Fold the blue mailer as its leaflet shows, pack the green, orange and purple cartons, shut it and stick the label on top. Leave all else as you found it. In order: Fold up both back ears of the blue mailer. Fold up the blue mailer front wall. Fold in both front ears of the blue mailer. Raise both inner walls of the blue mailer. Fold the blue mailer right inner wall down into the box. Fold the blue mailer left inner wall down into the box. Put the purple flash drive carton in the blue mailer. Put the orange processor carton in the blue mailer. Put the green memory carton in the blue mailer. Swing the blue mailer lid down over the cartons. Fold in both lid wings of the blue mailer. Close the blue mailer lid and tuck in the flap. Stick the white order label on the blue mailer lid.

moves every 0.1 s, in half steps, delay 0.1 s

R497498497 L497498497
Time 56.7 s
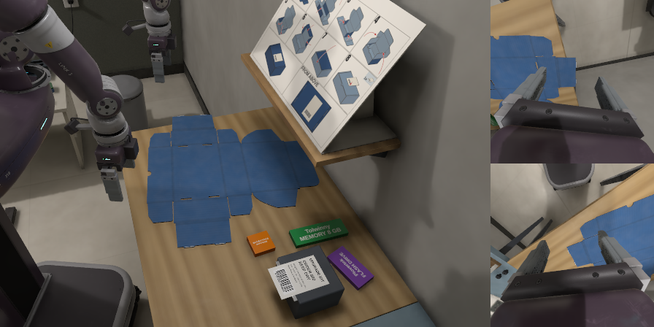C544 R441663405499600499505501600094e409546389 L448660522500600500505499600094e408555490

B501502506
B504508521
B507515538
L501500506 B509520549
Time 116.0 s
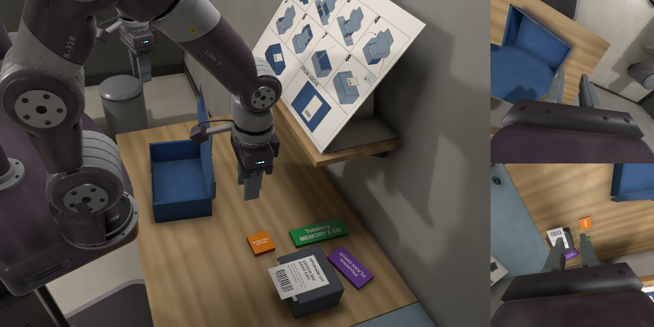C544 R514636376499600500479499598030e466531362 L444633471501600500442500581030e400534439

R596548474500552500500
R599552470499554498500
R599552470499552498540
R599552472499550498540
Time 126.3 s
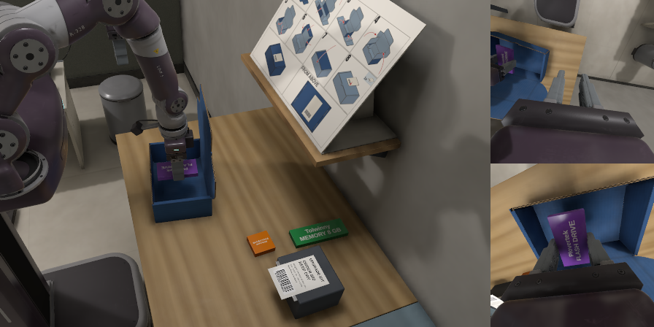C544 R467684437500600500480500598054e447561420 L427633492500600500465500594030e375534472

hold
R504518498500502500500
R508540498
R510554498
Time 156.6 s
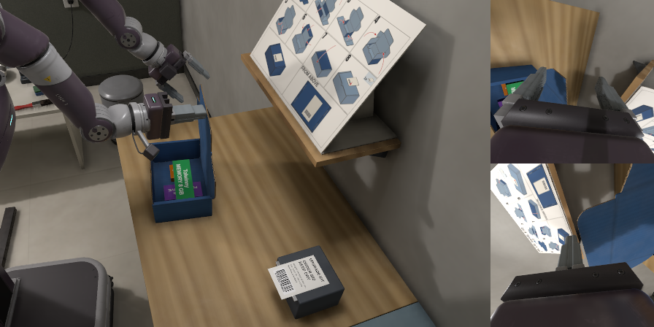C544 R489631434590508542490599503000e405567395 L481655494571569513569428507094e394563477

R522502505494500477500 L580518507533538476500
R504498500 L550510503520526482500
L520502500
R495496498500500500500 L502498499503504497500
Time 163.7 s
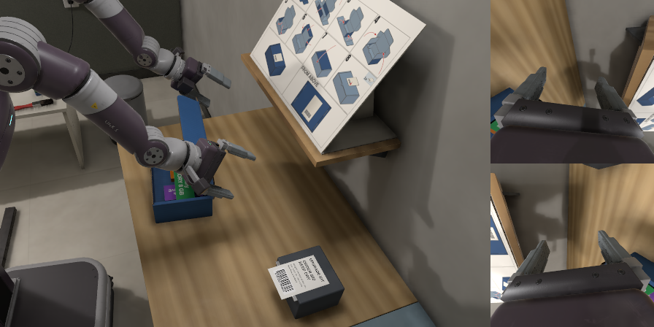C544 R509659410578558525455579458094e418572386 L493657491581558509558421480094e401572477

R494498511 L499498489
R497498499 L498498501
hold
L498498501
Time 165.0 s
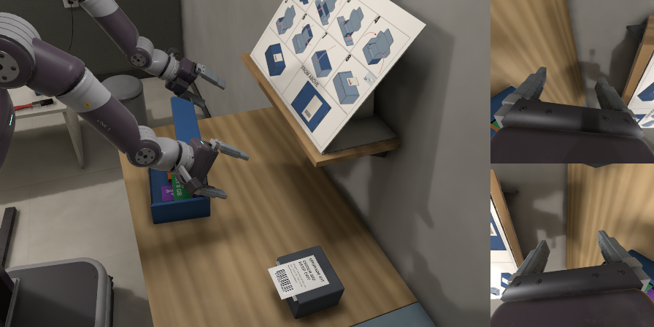C544 R503659409578558525455579458094e415570385 L488657490581557509558421479094e398569477

R467500515 L478498471
R466502518 L477500469
R470502521 L480498472
R472502521 L484498470
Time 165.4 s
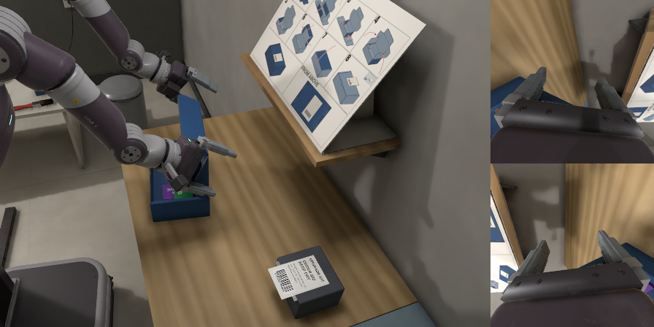C544 R496659412578557525455579458094e412568388 L483657484581558509558421480094e396567473

R476500524 L488498470
R479500525 L490500469
R482498528 L494500468
R485498529 L497500469
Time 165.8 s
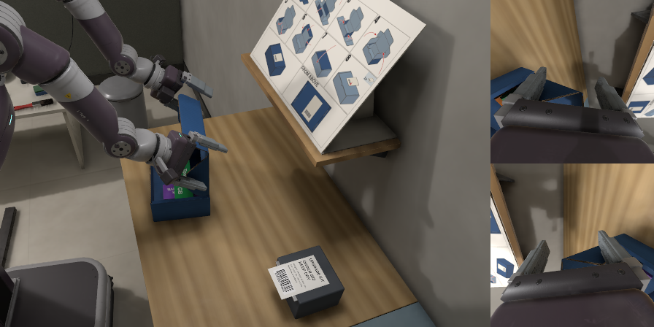C544 R492659417578557525455579458094e410567391 L481657478581558509558421480094e395566469

R489498525 L499498474
R492498517 L500498480
R495498509
hold
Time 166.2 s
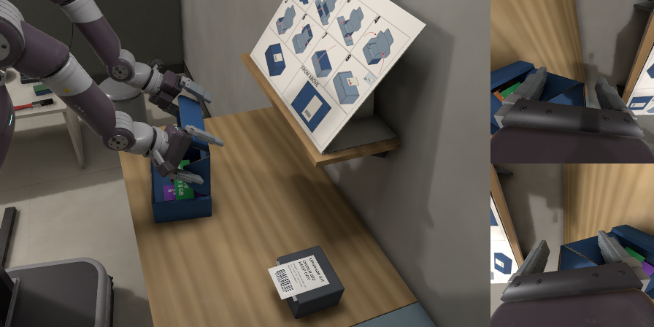C544 R490659421578557525455579458094e409567393 L481658473581558509558421480094e395566467

hold
R496504500502500499474 L495504498499500498474
R490508498502498499472 L488508499499500498472
R480508496 L480506496
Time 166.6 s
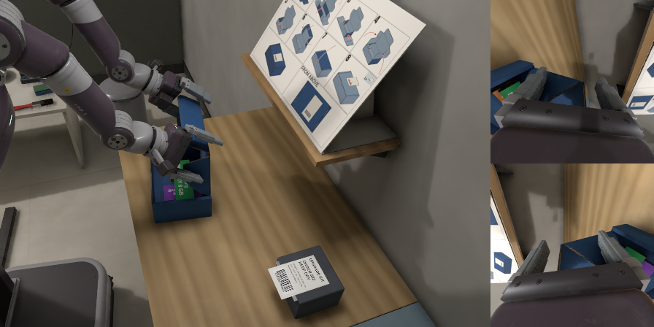C544 R489660421578557525456579458077e410568393 L480659473581557509558421480070e396567467

R468502493501500502494 L467502491498500501495
R446506488 L443506487
R429514484500500500496 L429512484500500500496
R434522486 L437520487
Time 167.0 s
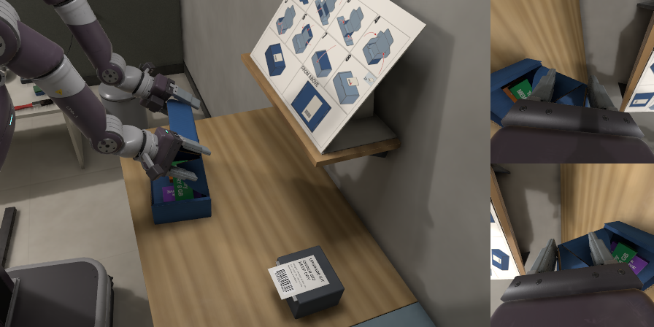C544 R481661419578557525456579458058e406566393 L471660471581557509558421480058e392565465

R449530490501500502496 L449528490500500500496
R463538491 L461536492
R470546492 L469544495
R475548494 L476546496
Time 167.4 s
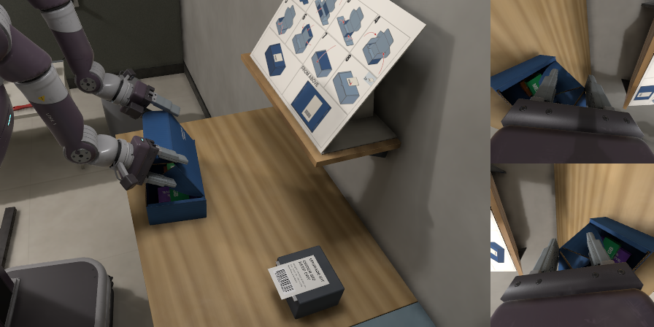C544 R470667416579556525456580459054e406569394 L460666469582557509557421480054e393568464

R480544496 L480540496
R481536498 L482534495
R484528499 L485526496
R490516498 L490514498
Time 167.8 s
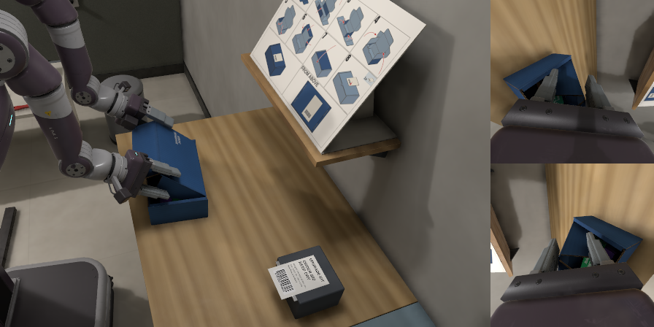C544 R466676416578557525455579459054e408576396 L457675468581557510558421480054e396574463

R496504500 L495502498
hold
hold
L492506497498496501504
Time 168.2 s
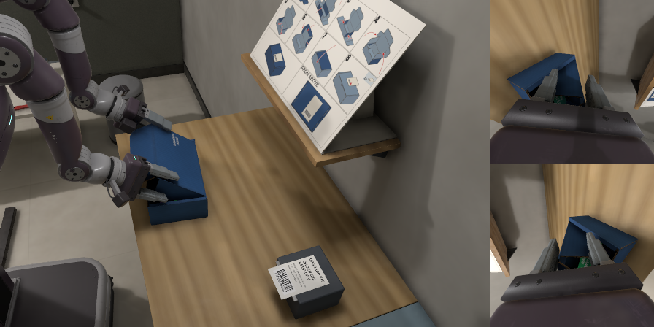C544 R466678416578557525455579459054e409576396 L456676468581557509558421480054e396575463

L488514497500494500500
L490516498
L495514498
L497510499
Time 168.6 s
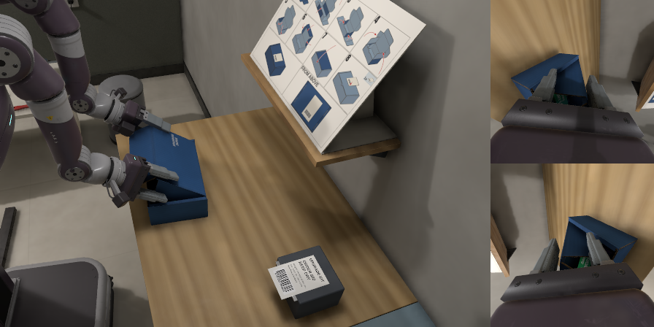C544 R466678415578558525455579458054e409576396 L454679468581557512558421482058e397578462

L497510499498500501500
L497512499
L497514499
hold
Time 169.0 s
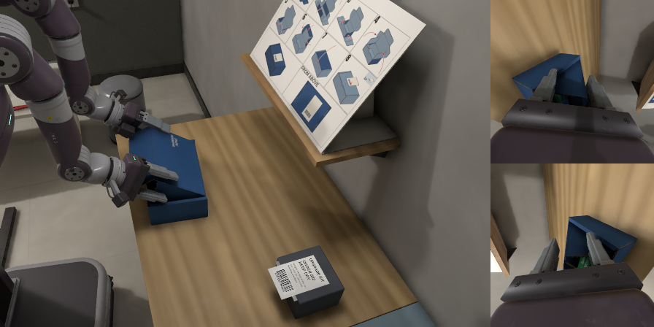C544 R466678415578557525455579458054e409576396 L454679468582557512558420482057e398578462

hold
hold
R483482488500500500504
R460462476
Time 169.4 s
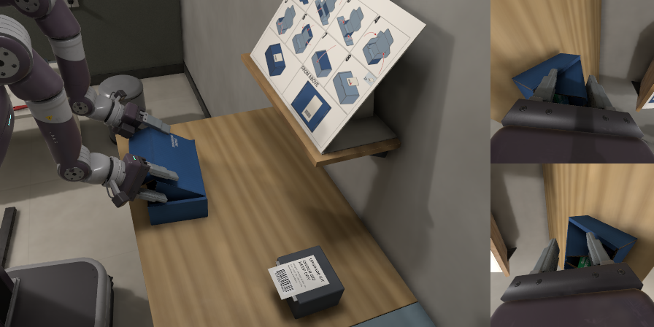C544 R465677415578557525455579458057e408575395 L454679468582557512558420482057e398578462

R434438480
R414424495501498502500
R409432537507492510500
R418456580512486521500
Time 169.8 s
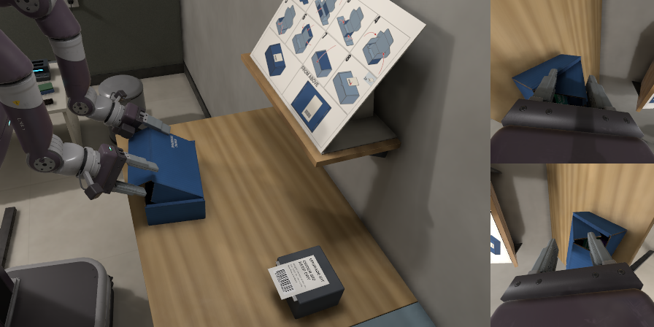C544 R449663413577558527455579459058e393559393 L454679468582557511558420482057e398579462

R445488609512486525500
R467514621510490526492
R491528599508496523500
R506530561505500515500
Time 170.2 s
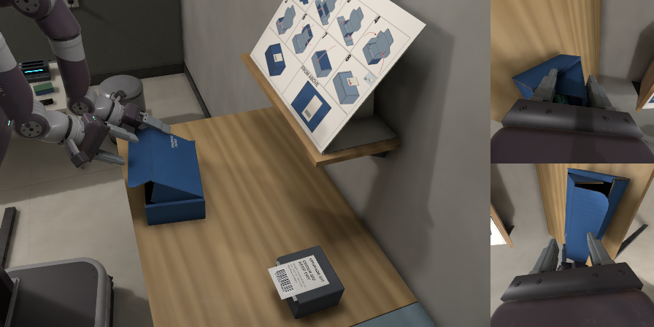C544 R439662436564568537444573461050e388557402 L454679468582557511558420482057e398578461

R506518528504502509500
R502504508
hold
hold
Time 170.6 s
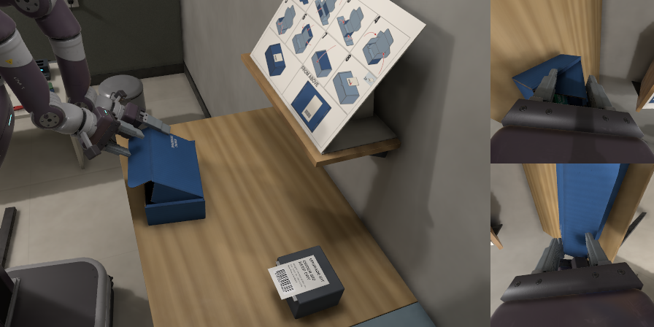C544 R440665441560570537440571463050e389559404 L454679468581557511558420482057e398578462

hold
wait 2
R503502501
hold
R500500500
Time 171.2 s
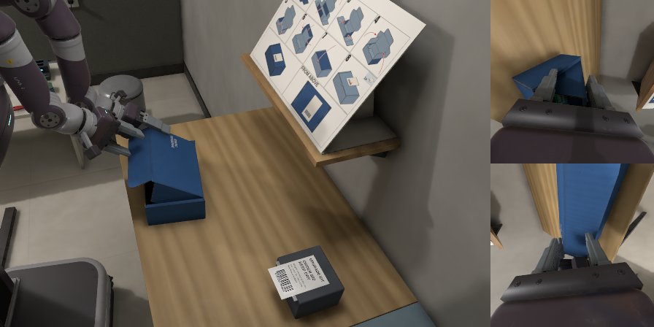C544 R441666441560570537440571463050e390559404 L454679468582557511558420482056e398578462

hold
hold
R511516506500504500500
R520532510500506500500
R525528511500504500500
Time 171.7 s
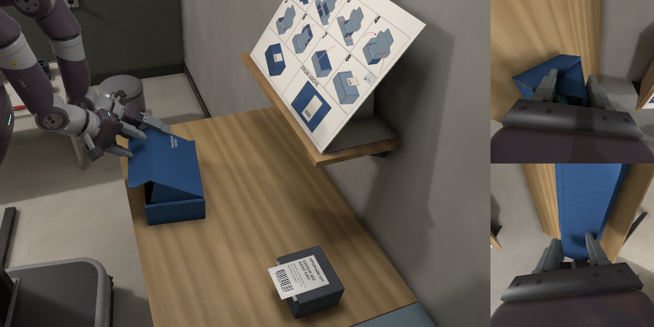C544 R443669442561571536439571464050e392562407 L454679468582557511558420482057e398578462

R524518509
R522512505
R519512502
R517514503
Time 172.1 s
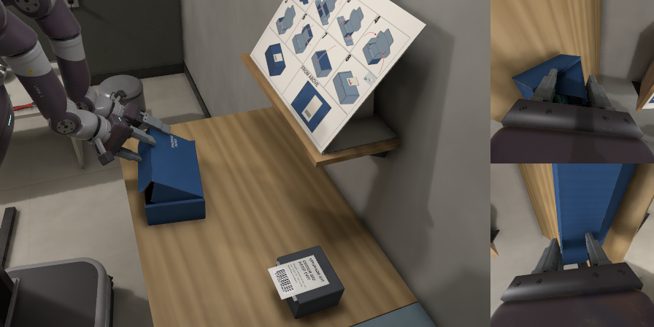C544 R447673444561571536439571465050e396566408 L454679468582557511558420482057e398578462

R517516503499500498496
R515514504
R514510502
R507512501500500500500
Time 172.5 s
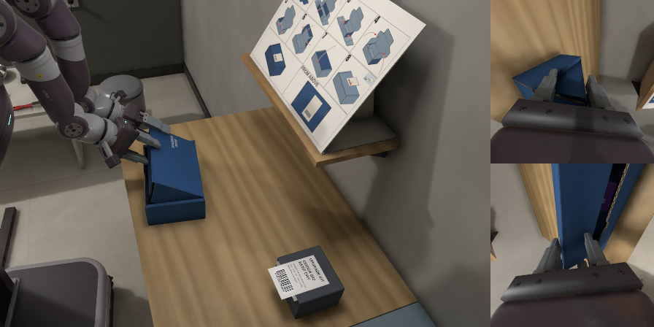C544 R450676444562570535439571465046e398569409 L454679468582557511558420482056e398579462

R500518500
R496520500
R496520500
R493522499
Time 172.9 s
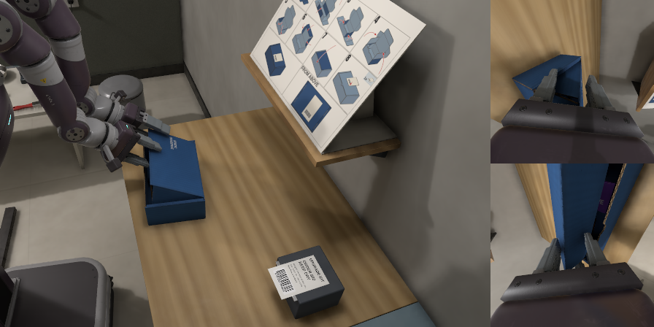C544 R449679444562570535439571465047e399572411 L454679468582557511558420482056e398579462

R492520497
R485516491
R481512487498500501505
R481514487
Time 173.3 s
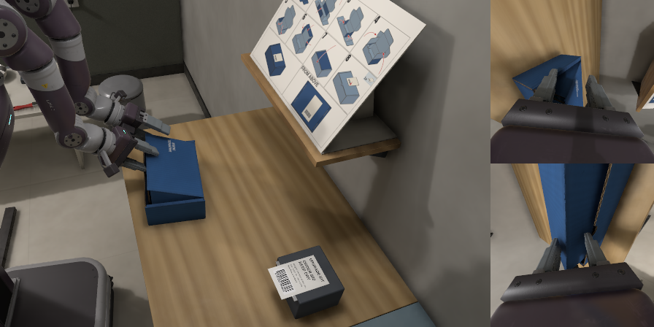C544 R447682443562571535439571465052e399574412 L454680468582557511558420482056e398579462

R485518491
R489516494
R494508496
hold
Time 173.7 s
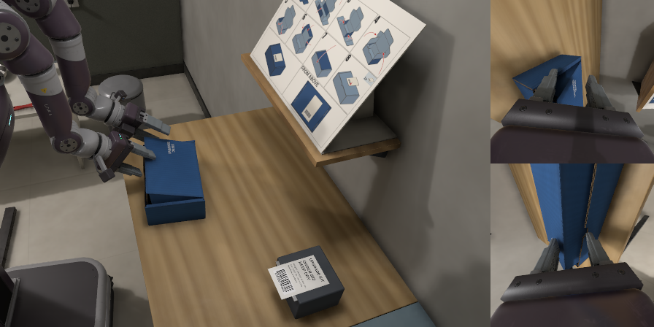C544 R445684442562570535439571465053e399576412 L454680468581557511558421482056e398578462

hold
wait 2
L498500501500504500500
L497490503500506500500
L490480518501504502500
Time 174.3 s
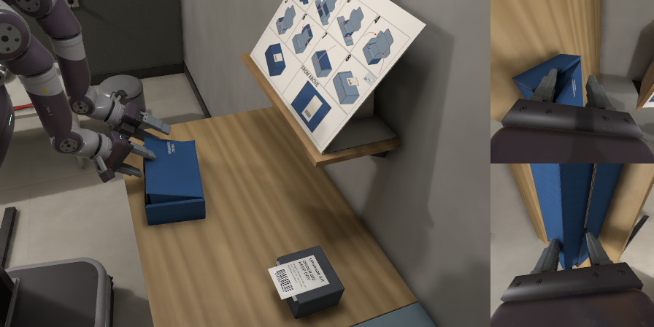C544 R445685442562570535439571465052e399576412 L454679468582557509558420481058e397578463

L484474532
R495508498 L475466536
R495516498 L469464534
R495520498 L480476523
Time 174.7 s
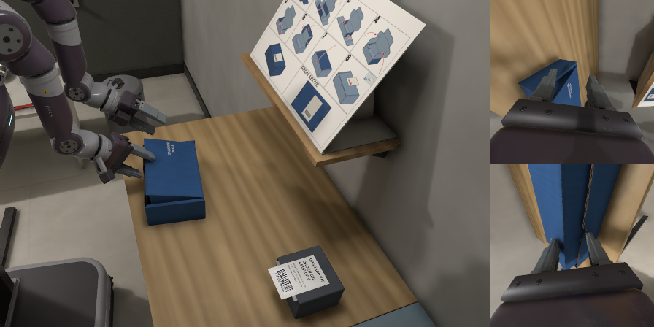C544 R445686442562570535439571465052e400577413 L449672475581557509558421480058e392571469

R495524498500500500503
R495524498 L500498500
R497520497
R497518499
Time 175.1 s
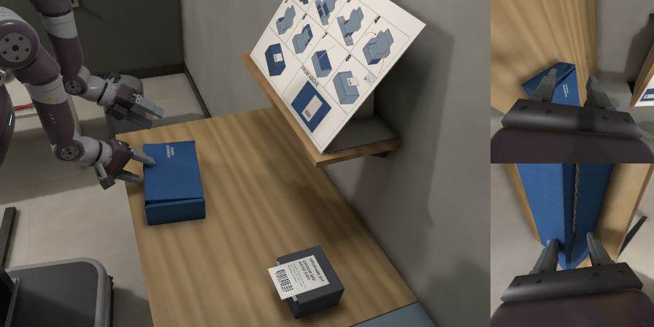C544 R444691441562570535439571465055e401582415 L449671477581558509558421480058e391570470

R497516499
R497514499
R499514498
R499508498
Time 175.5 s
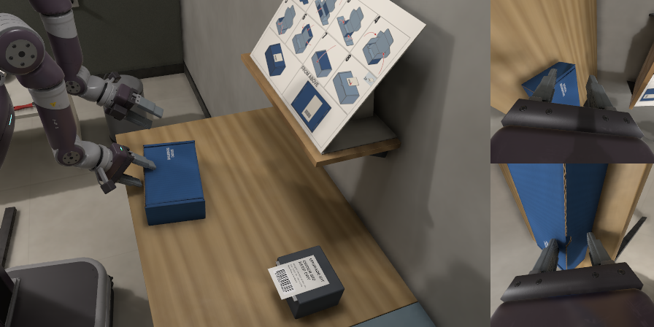C544 R444695442562570535439571465056e402585416 L449671477581557509558421480058e391570470

hold
hold
R497492497
R495478498 L499498498
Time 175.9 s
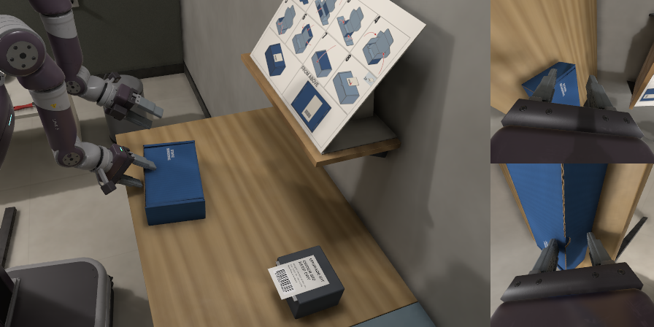C544 R444694441562570535439571465055e402585415 L449671477581558509558421480058e392570470

R496456500
R499440494500498500500
R524432476504492498500
R555430457505486497500
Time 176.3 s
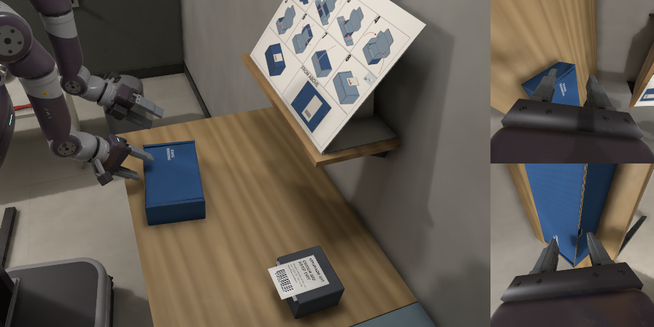C544 R445683439561570538440572464055e400574409 L449671477581557509558421480058e391570470

R578442444506484495500
R586458438507484492460
R592470438509486487460
R589480444509488485462
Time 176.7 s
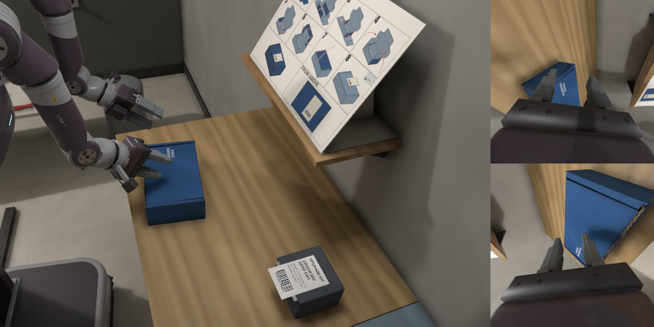C544 R464673427560564549449577462015e409570391 L449671476581557509558421480058e391570470

R570494457507490486500
R549504473504492489500
R522504490502496495500
R504500498501498497500
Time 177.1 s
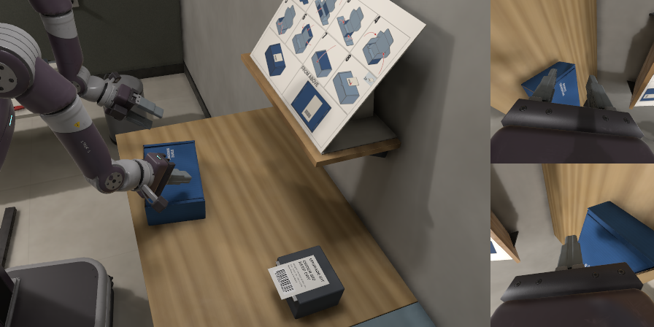C544 R476673420561558555457582462000e416575384 L449671476581558509558421480058e391570470

hold
hold
hold
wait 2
R496496502
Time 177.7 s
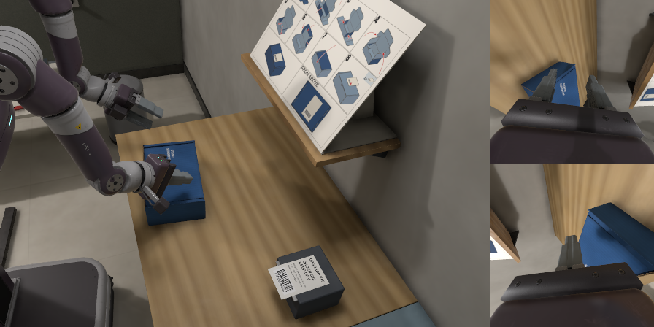C544 R476673420561557555458582462000e416575384 L449671476581557509558421480058e391570470

hold
hold
hold
B500497501
B500490503
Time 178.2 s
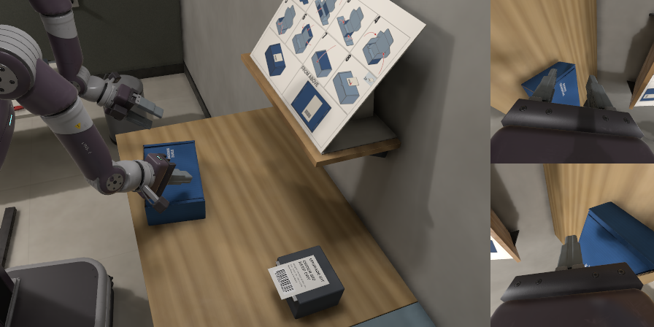C544 R476673421561557555458582462000e416575383 L449671476581557509558421480058e391570470

B501479506
B502468508
B502458511
B502449514
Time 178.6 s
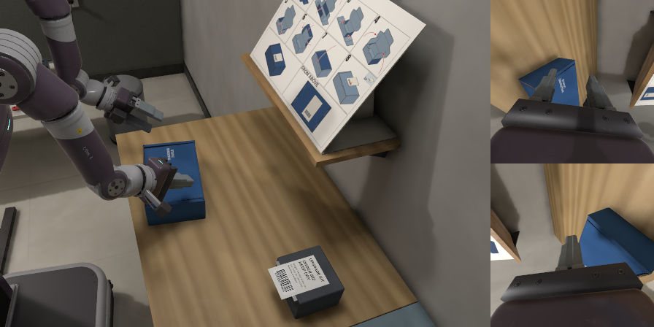C544 R478673413560557556458582461000e420575373 L450671469581557510558421481058e393570458

B503442516
B503439516
B503436517
B504435518
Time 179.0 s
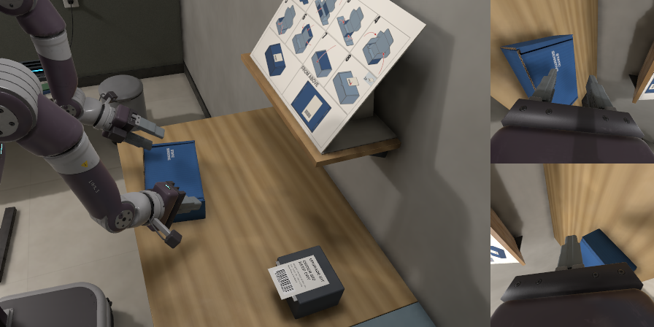C544 R485673395557557559460582459000e429575351 L454671449581557515559421484058e398570435

B504436517
B503440516
B503445515
B502453513
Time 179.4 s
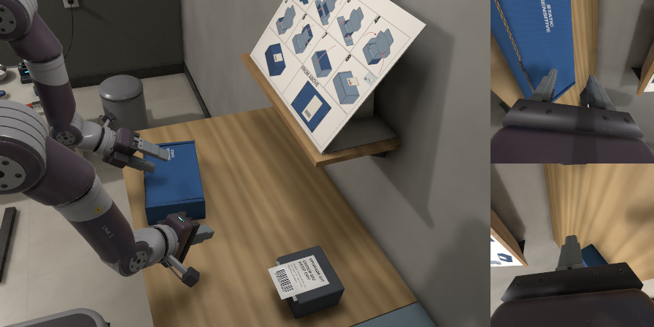C544 R493673376554557562462582457000e439575330 L460671428580558519560421487058e404570413

B502461510
B501470508
B501482505
B500493502
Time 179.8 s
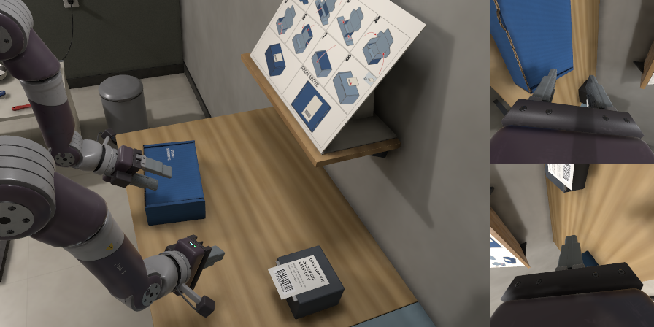C544 R498673365552557564464582456000e445575320 L463671416579558521560421489058e407570402

hold
hold
hold
hold
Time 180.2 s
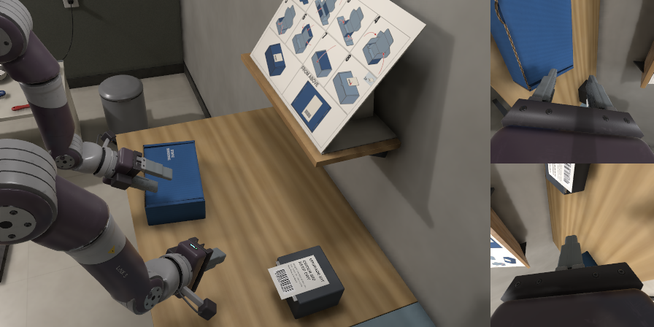C544 R498673366552557564464582456000e445575320 L463671417579557521560421489058e407570401

R500488485 L518504472502502495486
R499474474 L538512445501504488500
R499462463 L555516419500504480500
R500458456 L568518405500506476500
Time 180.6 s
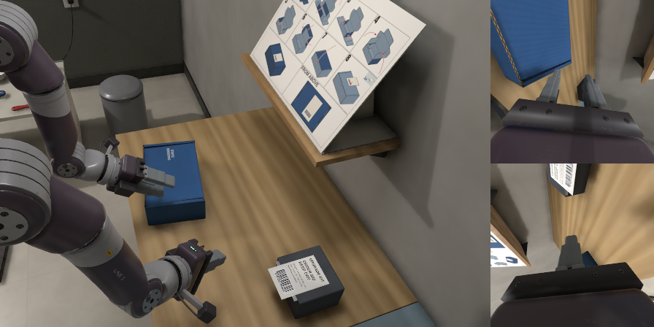C544 R498669362552557564464582456000e443570316 L469673409583553520555418488044e413576393

R500456452 L574520398499506474500
R499456454 L577520394497506470500
R499464465 L578518398495506469500
R500474476 L578518402493504470500
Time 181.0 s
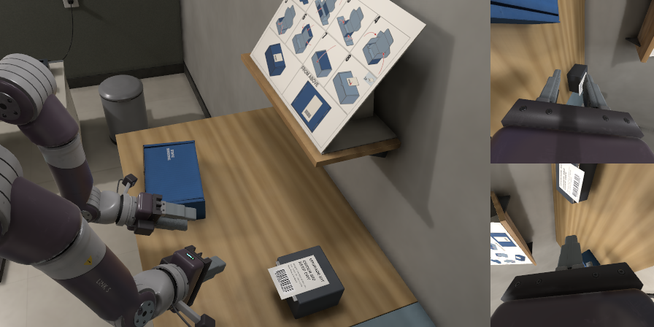C544 R498660352552557564464582456000e439563309 L486678386592535516537408487044e420592377

R499486489 L583518407491504471500
L587514412489502472500
L593512420488500470500
L596512432488500470500
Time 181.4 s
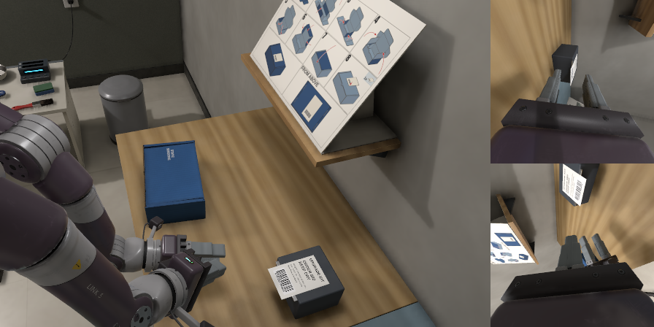C544 R499658349552557564464582456000e439562308 L506682366598515514516402493044e424613365

L580506454491500476500
L553500476492498484500
L526498490
hold
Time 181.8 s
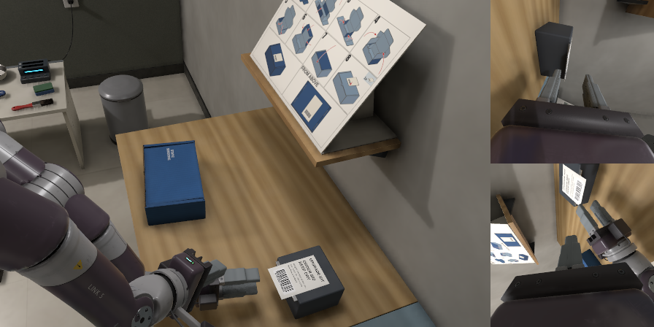C544 R499658349552557564464582456000e439562308 L521684357599500515500400500044e425629363

L498496501500502500500
L498498501
L503500501
L515506504
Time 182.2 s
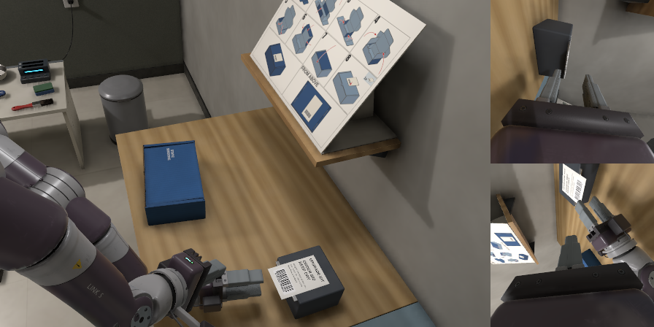C544 R499658349552557564464582456000e439562308 L522684357599500515500400500044e425629363

L529514506
L536514507
L536510507
L529506506
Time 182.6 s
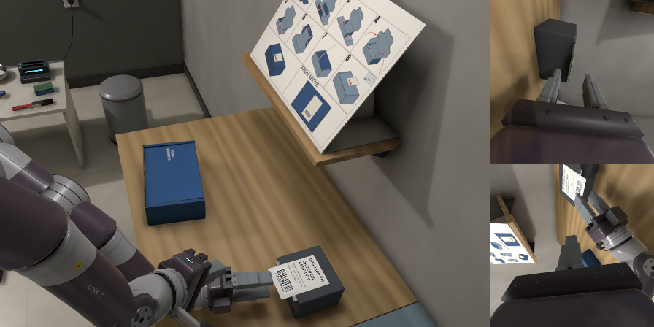C544 R499658349552557564464582456000e439562308 L529686358599500515500400500044e426638366

L520502504
L510498502
hold
hold
